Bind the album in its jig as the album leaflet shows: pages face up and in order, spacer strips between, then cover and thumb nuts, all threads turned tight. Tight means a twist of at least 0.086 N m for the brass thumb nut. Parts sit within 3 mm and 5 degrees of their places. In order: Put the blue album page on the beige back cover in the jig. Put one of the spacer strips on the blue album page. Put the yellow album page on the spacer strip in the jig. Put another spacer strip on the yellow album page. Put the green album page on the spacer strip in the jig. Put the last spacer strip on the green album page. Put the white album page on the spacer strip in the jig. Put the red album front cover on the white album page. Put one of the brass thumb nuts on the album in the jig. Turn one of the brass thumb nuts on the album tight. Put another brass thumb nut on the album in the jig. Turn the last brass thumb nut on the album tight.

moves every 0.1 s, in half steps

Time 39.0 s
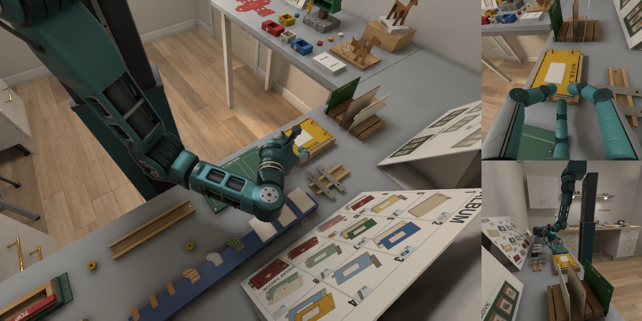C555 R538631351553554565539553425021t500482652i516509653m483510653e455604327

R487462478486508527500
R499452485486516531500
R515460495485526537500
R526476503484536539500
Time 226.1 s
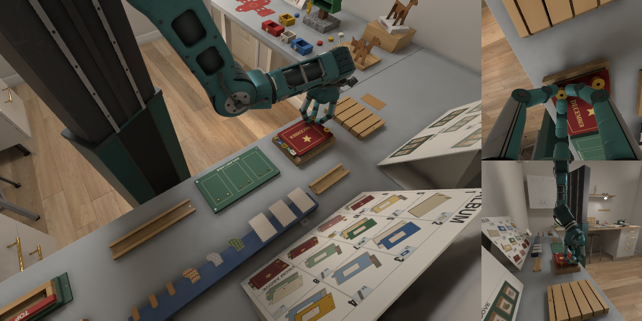C555 R561635387500600499465499406014t500485652i513508652m486508652e494574345

R498500501499608498500
R501498502499584498500
R501498502501544497500
R500500500499514498500
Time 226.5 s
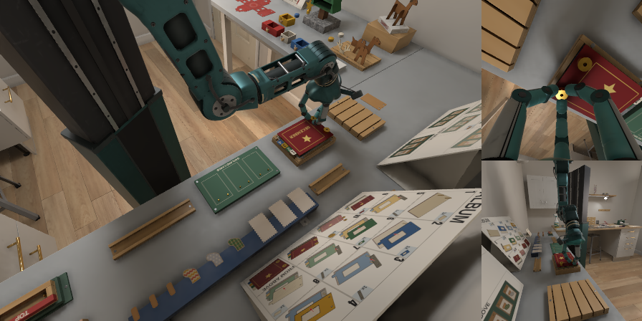C555 R560634387500600500420500439014t500485652i513508652m486508652e488576345

hold
hold
Rt500505498i493496497m506496497
R500500500500492500500t500501500i499500500m501500500
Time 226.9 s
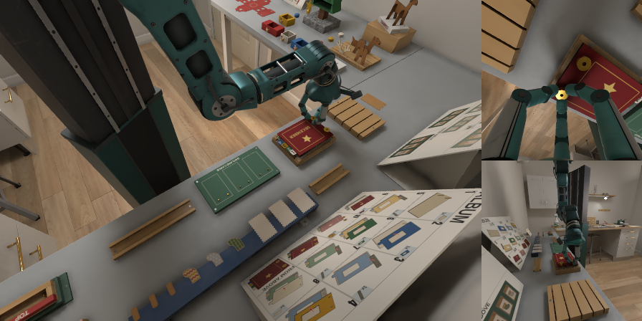C555 R560634387501600500419500441014t500485652i513508653m486508652e488576346

R500502500501458502500t500499500i501500500m499500500
R499502498499422503500t500498500i501501500m499501500
R499500498498400501500t500498499i502501499m498501499
R500500500500388500500t500498500m498501500
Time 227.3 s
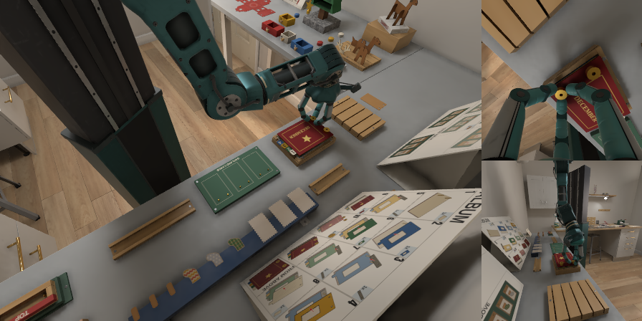C555 R560635387500600499454499411019t500482653i515509653m484509652e492575345

R502500499501384502500t500499499i502501500
R502498499501384502500m500500501
R503498501501384502500t500499500i502501500
R503500501501384502500m499500500
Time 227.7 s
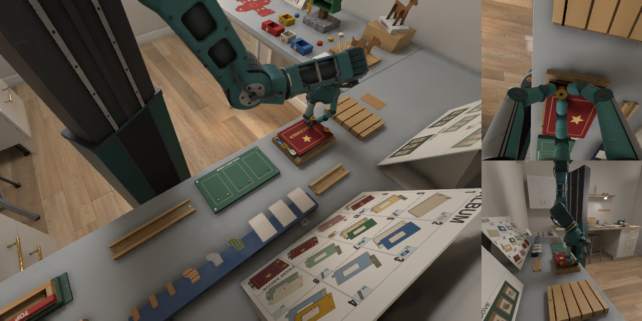C555 R560635387501600499535499406022t500481652i517510653m483510653e504569348

R502500499501384502500
R500498500499382503500t500499500
R500498500498382501500
R500498500498384501500
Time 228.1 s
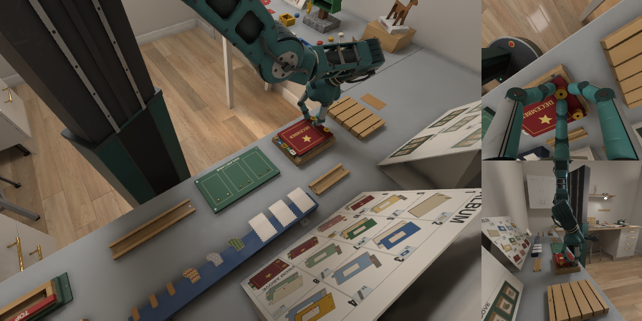C555 R561635387501600500593499463024t500480652i518510652m483510652e518558356

R498498501499416503500
R499496503499462503500
hold
R501500497499500498500
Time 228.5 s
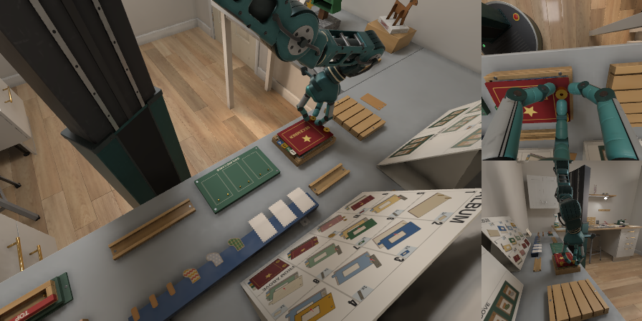C555 R560634387500600500600500500024t500479652i518510652m482510652e523552361

hold
hold
Ri499500500
Rt500504500i496498500m504498500
hold
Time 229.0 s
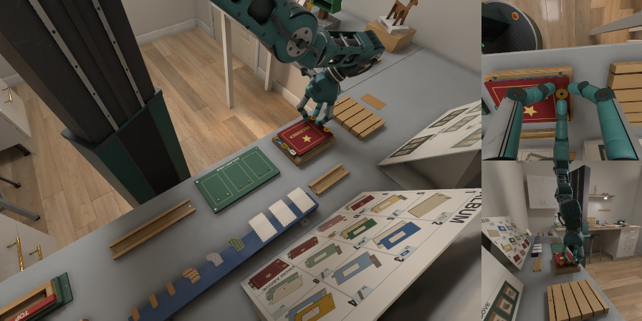C555 R560634387500600500600500500024t500479652i518510652m483510652e522552361

Rt500504500i496498500m504498500
Ri498499500m504498500
Rt500499500i500500499m504498500
R500500500t500501500i498499499m501499500
Rt500505498i493496497m505497497
Rt500508496i490494495m508495495
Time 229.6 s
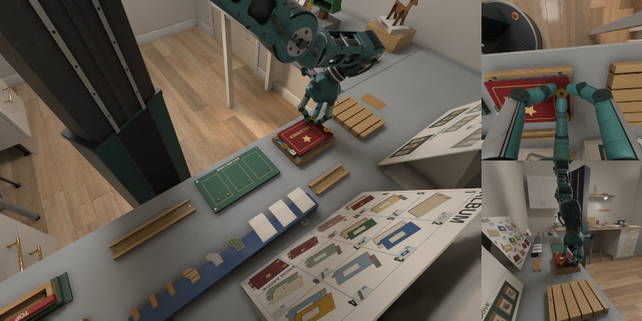C555 R561634387500600500600500500016t500483653i515509652m487507653e522552361

R500500500500528500500
R500500500500568500500t500507497
R500500500502592499500
R500500500502600499500m508495495
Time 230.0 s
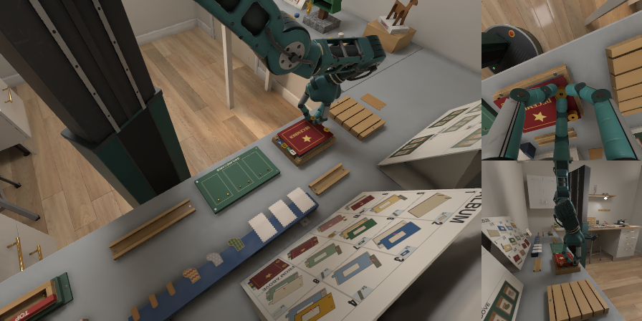C555 R561635387500600499592500462014t500483652i514508652m488507652e518558356

R500500500502600499500t500509496i490494495m510494494
R500500500500600500500t500510496i489493495m511493494
R500500500499600498500
R500500500499600498500
